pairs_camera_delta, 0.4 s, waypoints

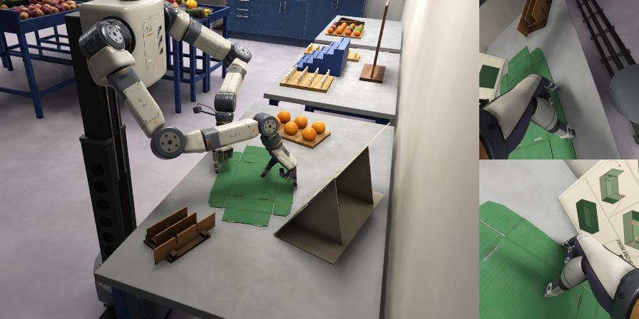R 140 69 1396, -23 83 51, 96 27 0, 71, tips 15 -11 123, 15 106 123, 6 43 75, -10 40 66, -21 39 60. L -79 7 1484, -3 75 66, 7 -66 75, 67, tips 15 12 123, 16 -95 126, 6 -44 74, -10 -40 66, -22 -39 60. Base. Camera 1624, 4 -87 -50

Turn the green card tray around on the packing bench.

R: position x=+9 y=-12 z=-10 rotation rx=+0.0 ry=-0.3 rz=+0.4 grip=-24 thumb thumb_x=+1 thumb_y=+24 thumb_z=-11 index index_x=+0 index_y=-2 index_z=+1 middle middle_x=+0 middle_y=+0 middle_z=+0 ring ring_x=+0 ring_y=+0 ring_z=+0 little little_x=+0 little_y=+0 little_z=+0 | L: position x=+2 y=+2 z=+2 rotation rx=+0.7 ry=-0.2 rz=-0.4 grip=+2 thumb thumb_x=+0 thumb_y=+0 thumb_z=+1 index index_x=-2 index_y=-3 index_z=-1 middle middle_x=+0 middle_y=+0 middle_z=+0 ring ring_x=-1 ring_y=+0 ring_z=+0 little little_x=+1 little_y=+0 little_z=+0 | base forward=+0 left=+0 turn_left=+0.0
